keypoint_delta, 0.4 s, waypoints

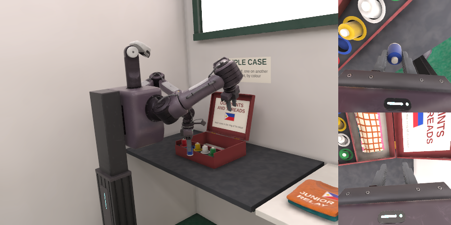R 331 329 1562, 17 87 45, 72 -43 55, 36. L 75 544 1524, 0 100 0, -13 0 -99, 32. Base. Camera 653, -2 21 98, 100 8 0

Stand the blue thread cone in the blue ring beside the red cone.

R500500500 L484487586498501506497501496 B500500500
